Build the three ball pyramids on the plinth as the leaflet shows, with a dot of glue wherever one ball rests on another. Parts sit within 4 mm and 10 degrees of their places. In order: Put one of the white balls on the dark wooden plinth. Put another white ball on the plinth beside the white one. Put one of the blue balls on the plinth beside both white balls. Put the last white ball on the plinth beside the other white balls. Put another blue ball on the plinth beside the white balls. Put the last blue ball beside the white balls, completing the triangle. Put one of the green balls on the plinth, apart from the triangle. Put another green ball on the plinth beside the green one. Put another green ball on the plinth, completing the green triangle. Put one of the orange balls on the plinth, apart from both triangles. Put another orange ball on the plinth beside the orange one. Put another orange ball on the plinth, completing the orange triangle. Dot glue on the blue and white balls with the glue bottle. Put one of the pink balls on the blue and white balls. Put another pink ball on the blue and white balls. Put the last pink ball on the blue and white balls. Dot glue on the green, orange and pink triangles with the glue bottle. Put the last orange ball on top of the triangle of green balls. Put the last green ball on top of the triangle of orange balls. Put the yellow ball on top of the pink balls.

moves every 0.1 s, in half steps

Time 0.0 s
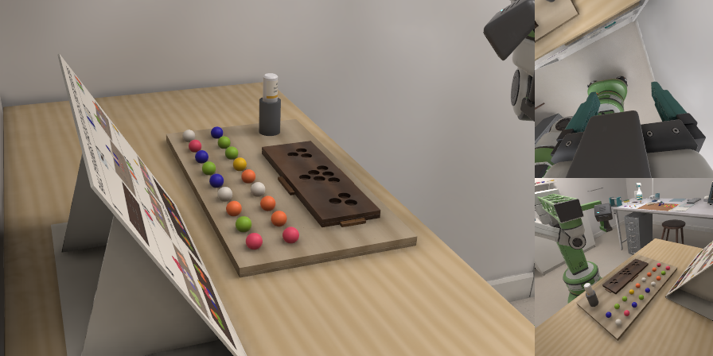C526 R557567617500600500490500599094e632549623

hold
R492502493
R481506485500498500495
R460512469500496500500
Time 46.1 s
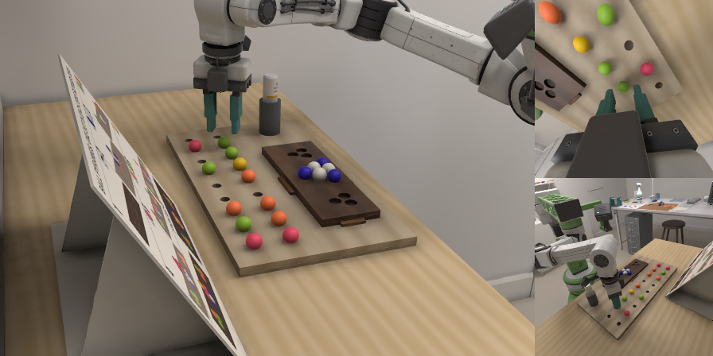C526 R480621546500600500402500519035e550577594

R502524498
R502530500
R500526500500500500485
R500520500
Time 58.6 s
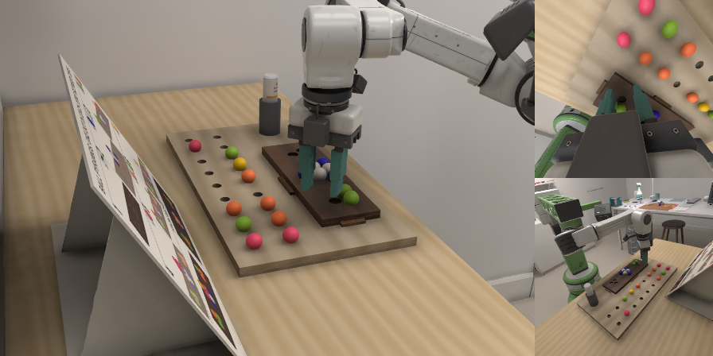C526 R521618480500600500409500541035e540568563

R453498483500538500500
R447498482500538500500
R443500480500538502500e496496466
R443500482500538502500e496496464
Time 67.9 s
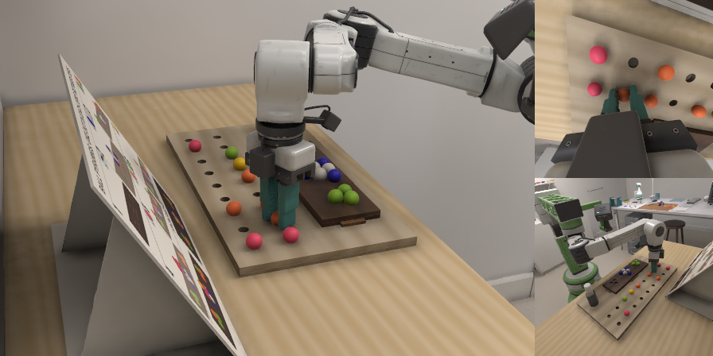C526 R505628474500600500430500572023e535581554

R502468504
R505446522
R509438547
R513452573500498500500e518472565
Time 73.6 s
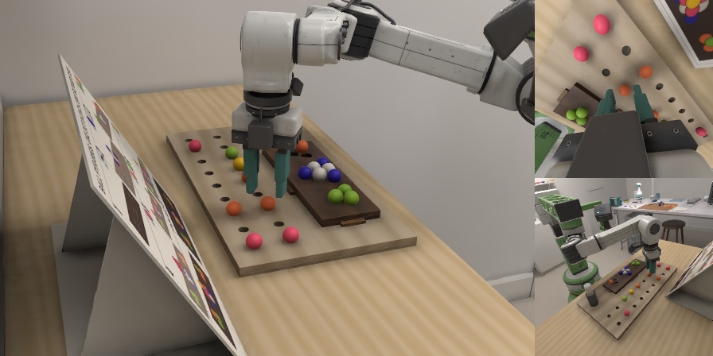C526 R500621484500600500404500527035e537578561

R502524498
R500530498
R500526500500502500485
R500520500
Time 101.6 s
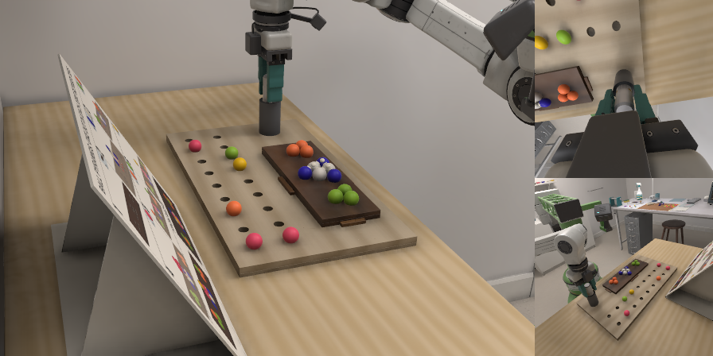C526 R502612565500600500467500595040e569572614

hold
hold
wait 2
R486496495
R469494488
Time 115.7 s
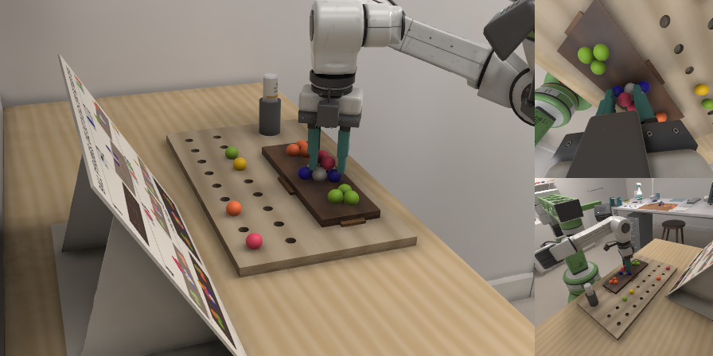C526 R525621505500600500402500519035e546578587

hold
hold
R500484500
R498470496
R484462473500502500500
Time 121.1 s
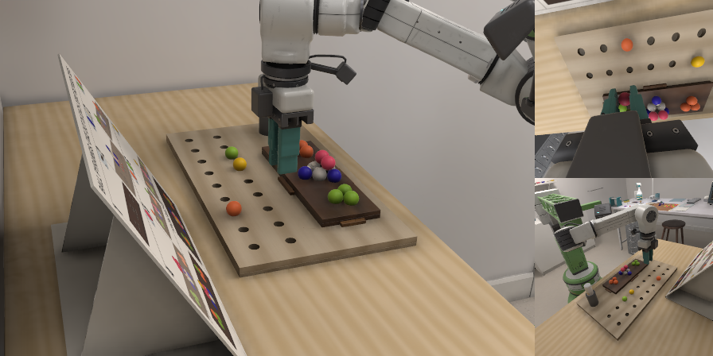C526 R507611486500600500464500593023e542564564

R542502593500506498500e532494596
R538506585e532498584
R533510572
R525516552500502500500
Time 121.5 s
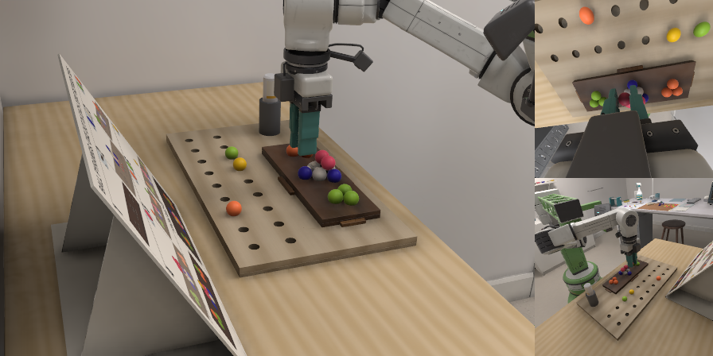C526 R515612504500600500466500594023e549563583

R514518531
R507514513
R502508504
R500504500
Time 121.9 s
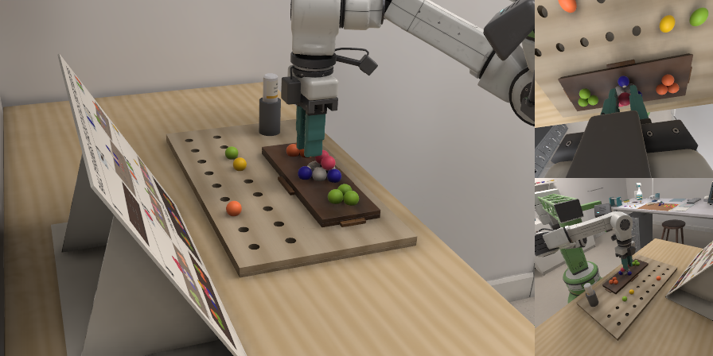C526 R517615508500600500467500595023e550565587

hold
hold
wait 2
R500510500
R500520500
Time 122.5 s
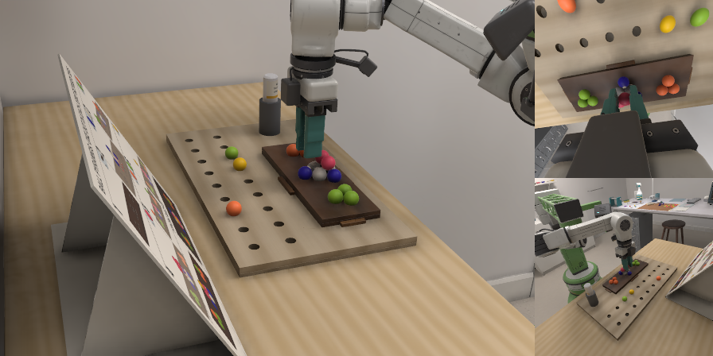C526 R517616508500600500467500595023e550565587

R500524500
R502522500
R502516500
R502508500500500500512
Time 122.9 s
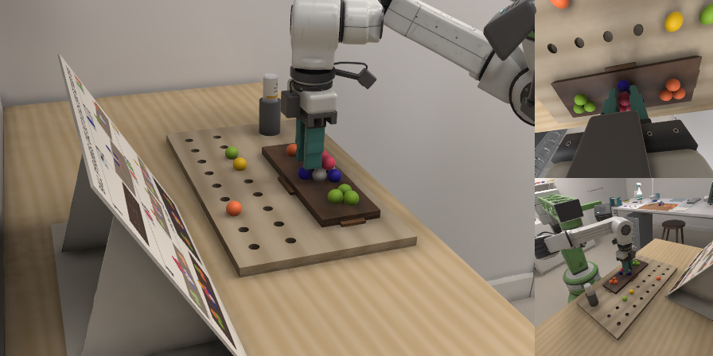C526 R517620508500600500467500594023e549568588

hold
R500502500
hold
hold
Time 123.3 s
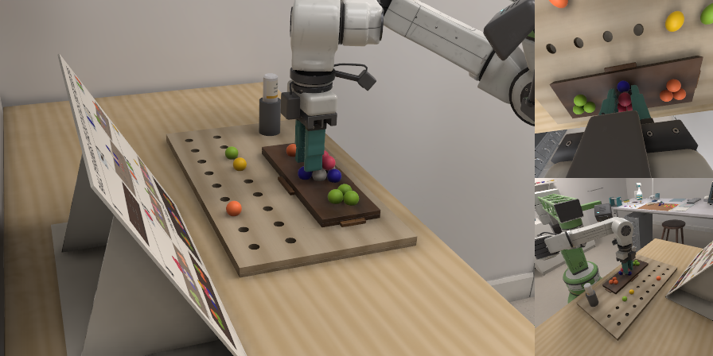C526 R517621508500600500467500594031e549568588

hold
hold
hold
R500482500
R500462502e508476497
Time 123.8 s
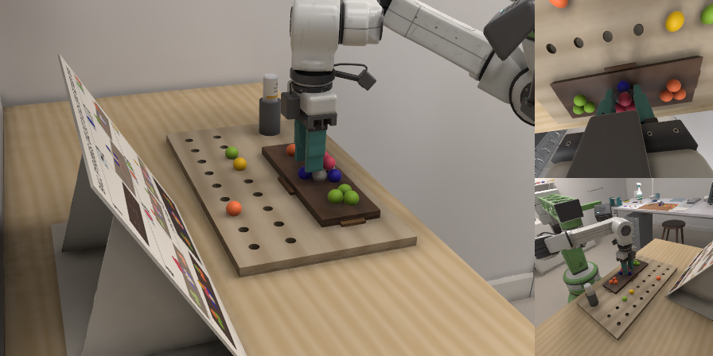C526 R517620508500600500467500594035e549568588

R500434506e514462495
R497414516e518458497
R489412539e525464512
R482426565500500500503e530476528
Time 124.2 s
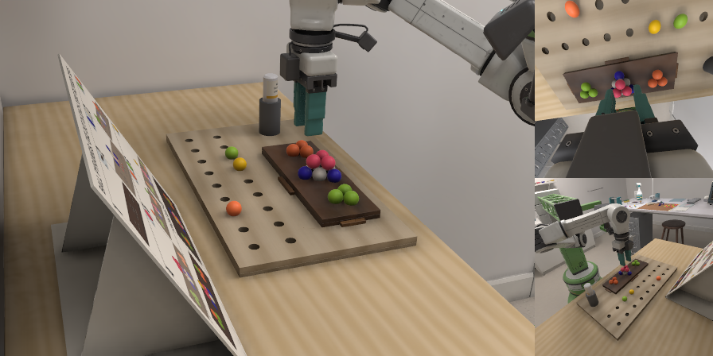C526 R516604512500600500467500594035e553560588

R474452588e531492542
R471474600502500500505e531506550
R471492604e530516554
R471500604500500500500e531520552
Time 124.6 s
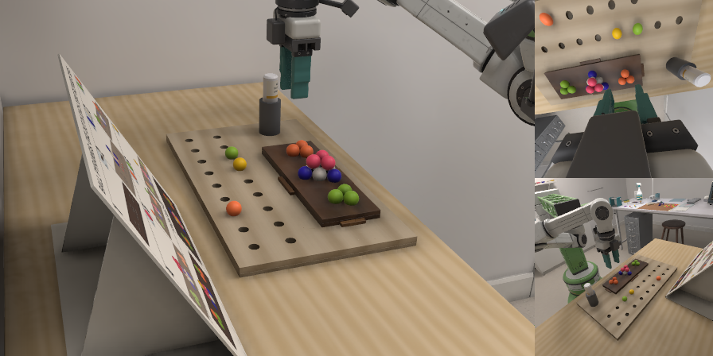C526 R511597532500600500467500594040e560560599

R469504606e529522548
R469504604500500500504e527522542
R474504596e522520534
R476502587e520516527
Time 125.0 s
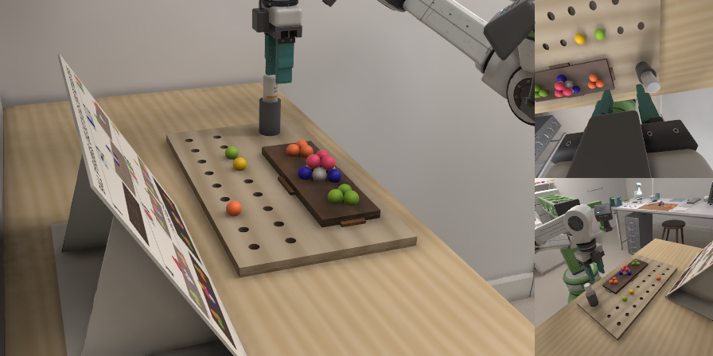C526 R505598554500600499467501594044e566565608

R482502565
R487500543
R492500524
R497500512
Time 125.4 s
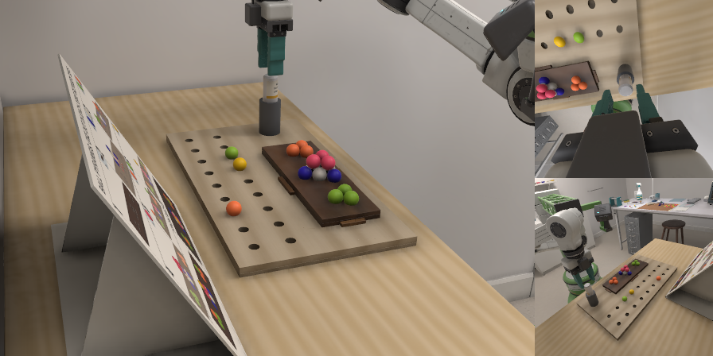C526 R502598564500600499467500594044e568567611

R500500504
hold
hold
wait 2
R502512500
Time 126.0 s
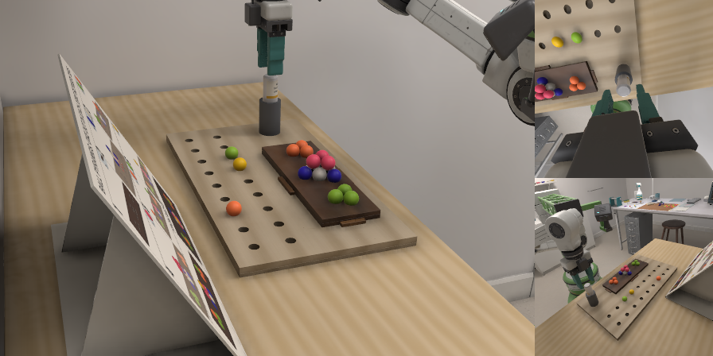C526 R501598565500600500467500594044e569567611

R502526498
R502538498e508498507
R500540498e514490507
R500540502e510496507
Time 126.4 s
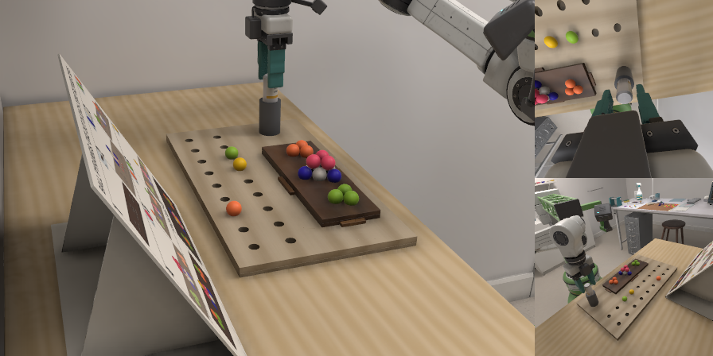C526 R502605564500600500467500594044e570568612

R500538500500500500480
R502524500
R502514500
hold
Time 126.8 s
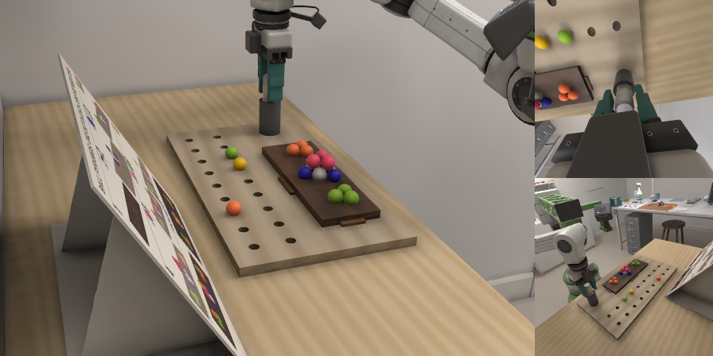C526 R502611565500600500467500594036e570570614

hold
hold
hold
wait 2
R500484500
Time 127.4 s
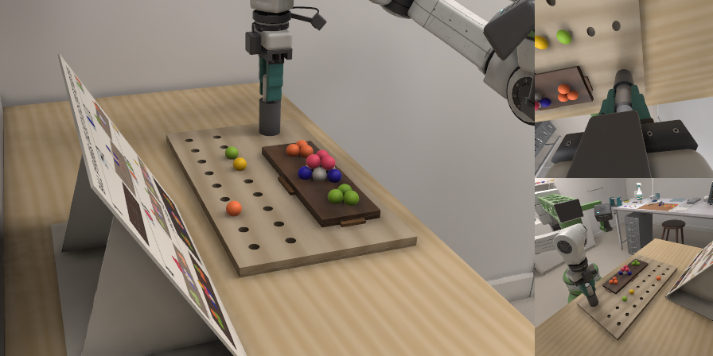C526 R502611565500600500467500595027e570570614

R500466500
R500440500
R502424496
R509424479e498454474
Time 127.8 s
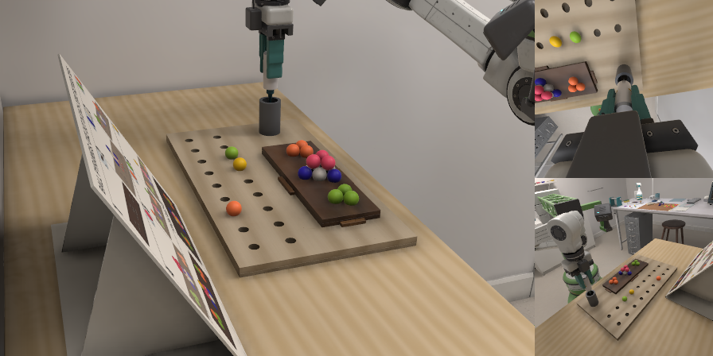C526 R502600564500600500467500595027e570565611

R517438457e498456472
R527464430e492466471
R534490412e488476473
R539504402e482480471
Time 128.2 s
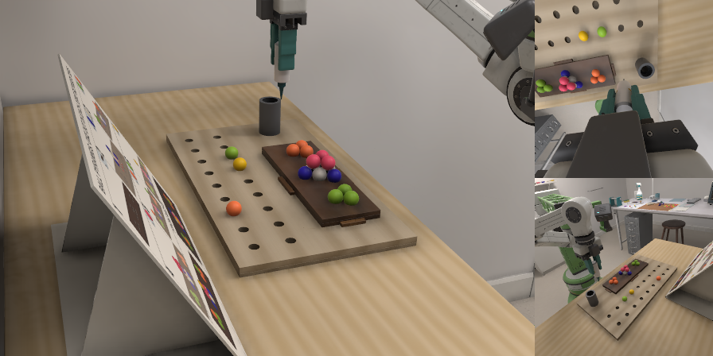C526 R508592548500600500467499595027e569557605

R541506400e480482467
R541508398e474488462
R539508398e461508459
R539506398e457510455
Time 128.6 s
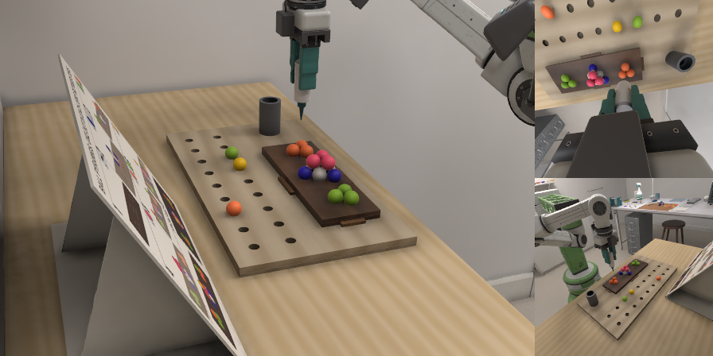C526 R516594527500600500467500595027e563555598

R539508400e459502449
R541506400e454510443
R541508400e454510437
R541508398e464498431
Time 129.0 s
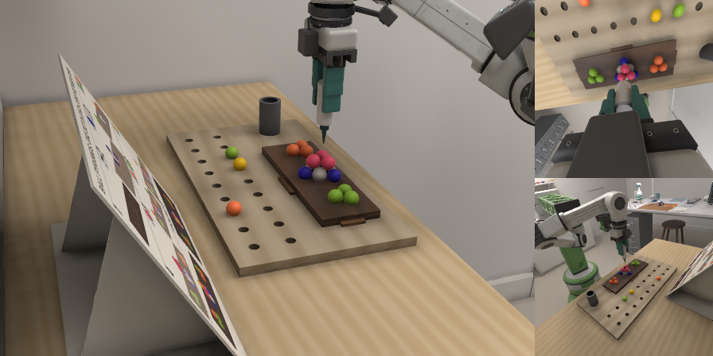C526 R524596505500600500467500595027e554557586

R539508400e463504427
R534518414e460522433
R527528430e468524446
R517530457
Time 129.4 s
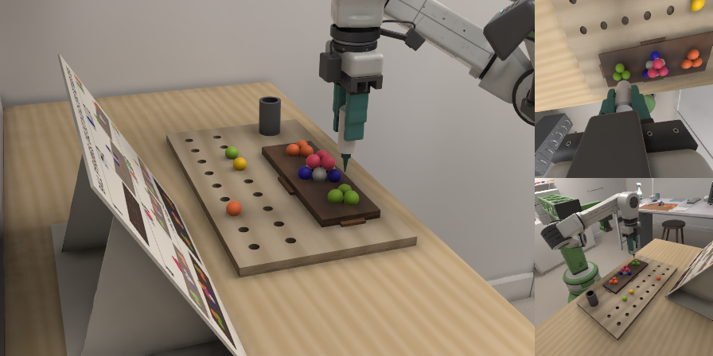C526 R530599490500600500467500595027e546559572

R509528481
R502520494
R500510498
hold
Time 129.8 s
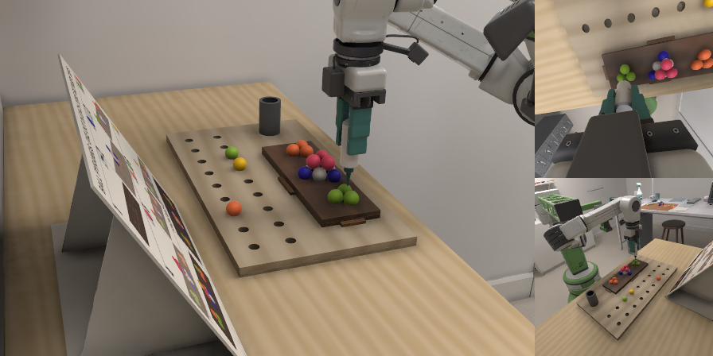C526 R531604487500600500467500594027e545561570

hold
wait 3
R502506500
R502512500
R502510500
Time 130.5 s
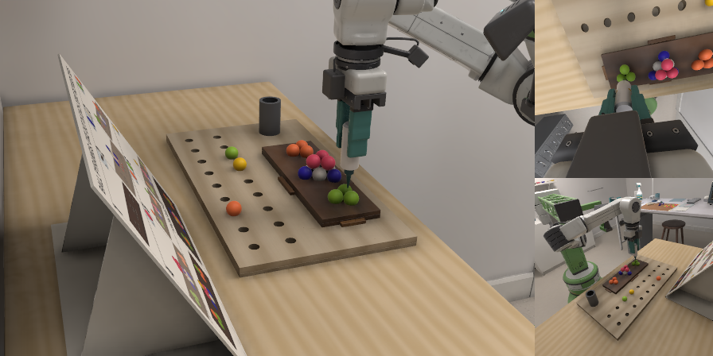C526 R532605487500600500467500595027e544562571

hold
R500494500
R498486500
R490488501
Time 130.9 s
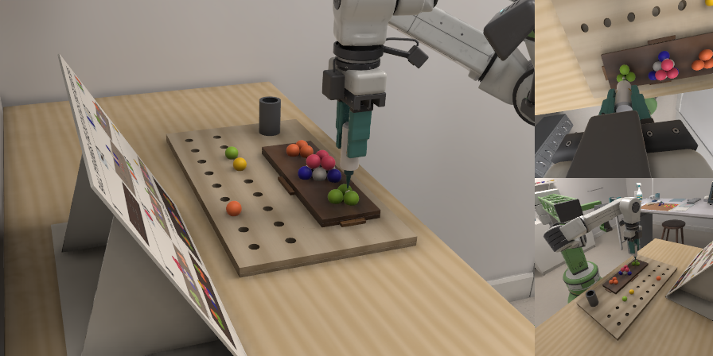C526 R531605487500600500467500595027e544562571

R482496505
R484506505
R494512502
hold
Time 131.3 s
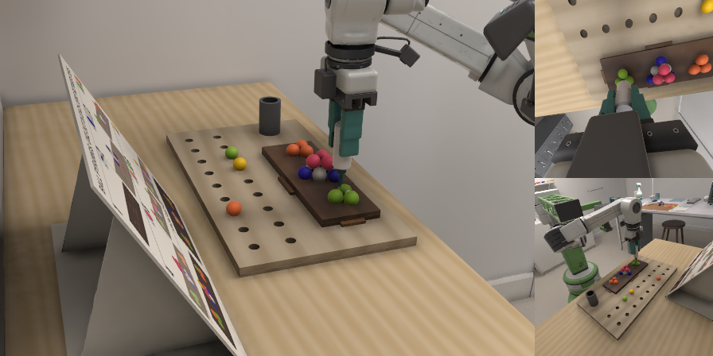C526 R529605488500600500467500595027e544563571

hold
R500492500
R502486502
R507488509
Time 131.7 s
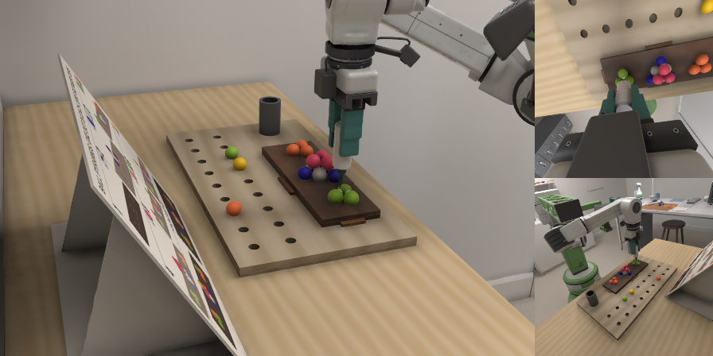C526 R529604488500600500467500594027e544563571

R513496515
R511506513
R504512504
R500510500
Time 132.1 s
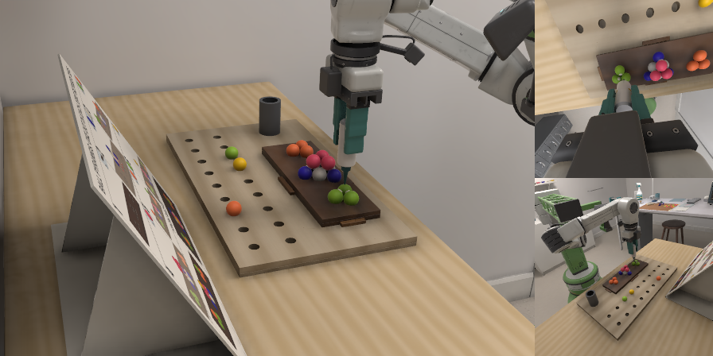C526 R531605490500600500467500594027e545563573

hold
R502492500
R500484502
R497480510
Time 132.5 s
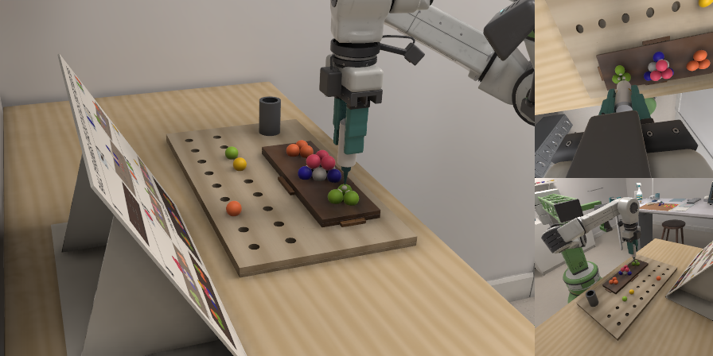C526 R531604490500600500467500595027e545563573

R493480520e511488515
R485474541
R480470559
R478480565
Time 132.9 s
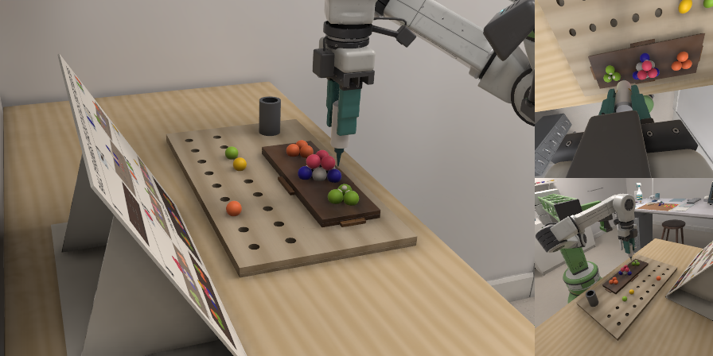C526 R528599498500600500467500595027e548561579

R480494559
R485502545
R490502529
R493502516
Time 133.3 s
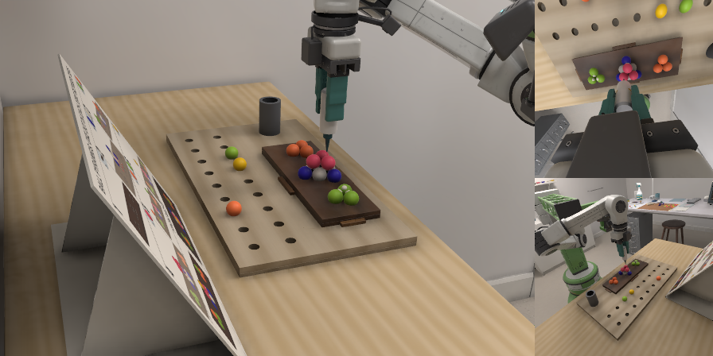C526 R524599508500600500467500594027e550563586

R497500508
R500500504
hold
hold
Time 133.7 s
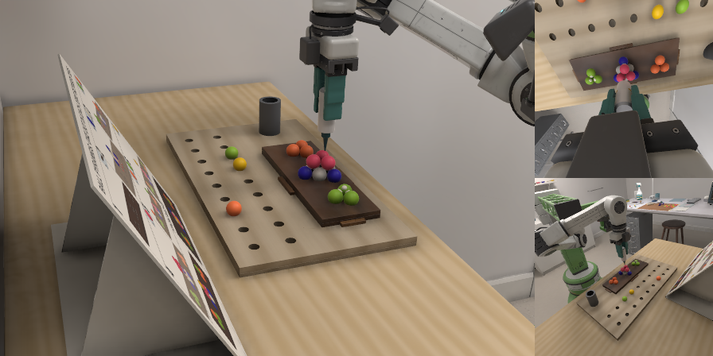C526 R524599509500600500467500594027e551564587

hold
hold
R500506498
R502512498
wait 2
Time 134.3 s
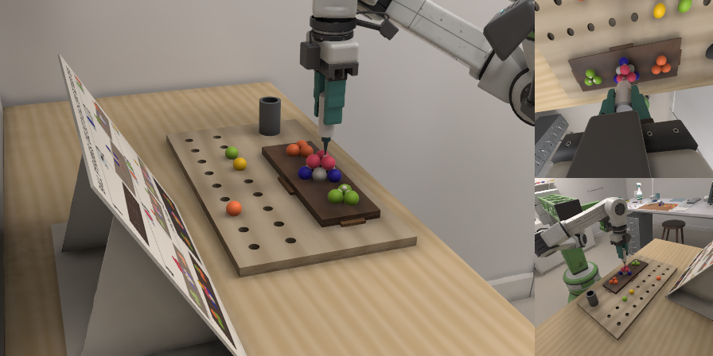C526 R524601509500600500467500594027e550565587

R500492500
R498486500
R490488501e502490496
R480498505
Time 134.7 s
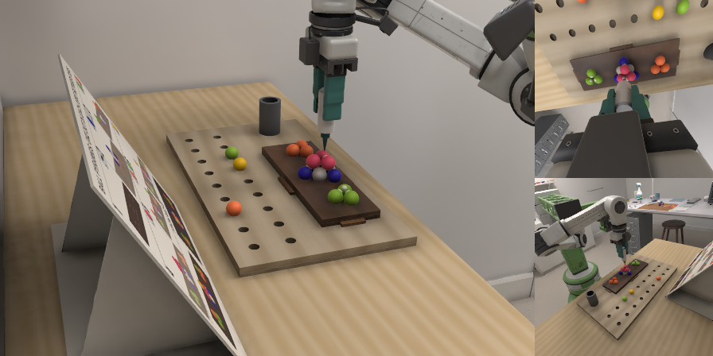C526 R523599509500600500467500594027e551564587

R484506505
R494512502
hold
hold
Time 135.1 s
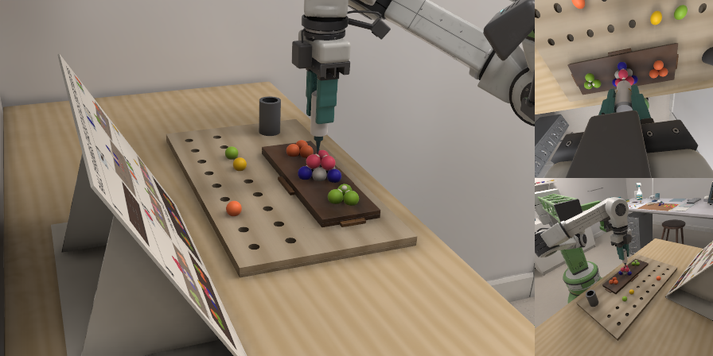C526 R521601509500600500467500594027e550565587

R502492500
R502486502
R507490509
R513498515
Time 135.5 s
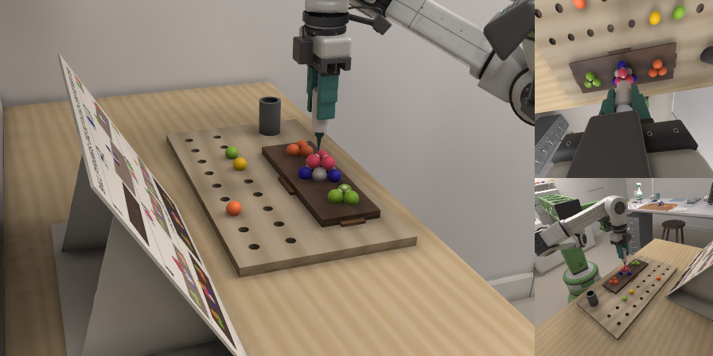C526 R522599510500600500467500594027e551564587

R511506513
R506510504
R502508500
R500502500
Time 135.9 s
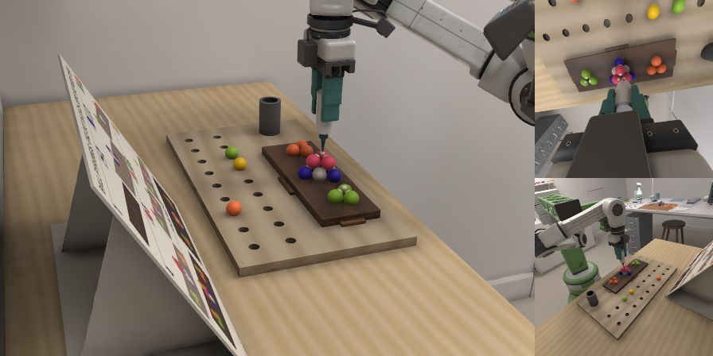C526 R523601511500600500467500594027e551565589

R500492500
R500486502
R495486512
R490492525
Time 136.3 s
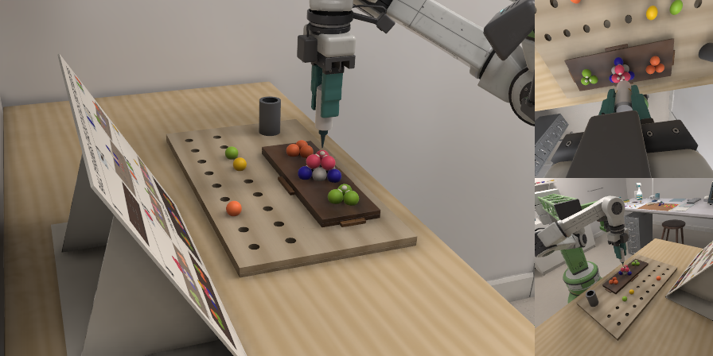C526 R523599512500600500467500594027e552564590

R483498547
R478502565e521512542
R478512567e527508544
R480522557e532492538
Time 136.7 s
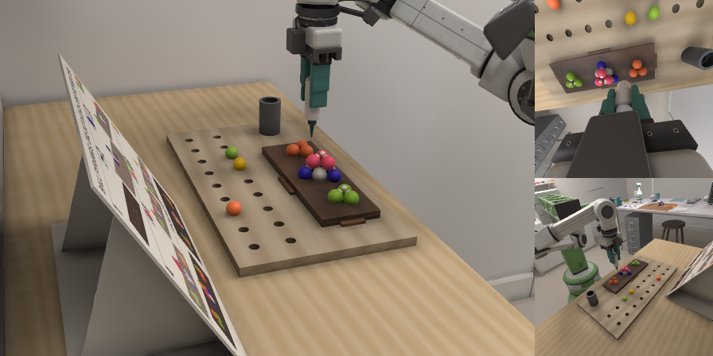C526 R519600524500600500467500595027e556566597

R485524539e524492526
R492516524
R497510512
R497504508
